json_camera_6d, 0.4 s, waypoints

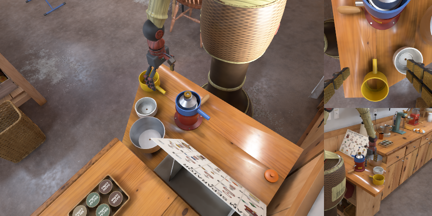R 2 -138 1016, 12 55 83, -66 66 -35, 132. Base. Camera 921, -11 -54 -83
{"arm": {"position": [0.002, -0.138, 1.016], "rotation": [0.738, 0.508, -0.444, -0.664, 0.663, -0.345], "gripper": 0.132}, "base": [0.000, 0.000, 0.000]}

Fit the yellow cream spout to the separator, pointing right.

{"arm": {"position": [-0.077, -0.188, 1.124], "rotation": [0.739, 0.514, -0.436, -0.665, 0.662, -0.346], "gripper": 0.132}, "base": [0.000, 0.000, 0.000]}
